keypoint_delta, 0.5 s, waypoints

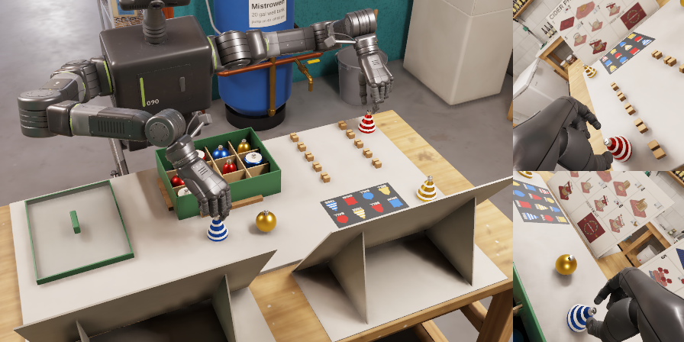R -101 900 966, 3 100 -3, 79 -4 -61, 12, tips 15 27 124, 15 65 126, 6 43 74, -10 40 66, -21 39 60. L 301 889 1382, 2 100 -4, -38 4 92, 23, tips 15 -20 124, 15 -73 125, 6 -43 74, -10 -40 66, -22 -39 60. Base. Camera 1852, -1 63 78, 100 1 0

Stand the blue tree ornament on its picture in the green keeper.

R500508500508500494492500506t500507500i501493499m500500500r500500500l500500500 L501499500497501503500500495t500500500i500501500m500499500r500499500l500500500 B500500500
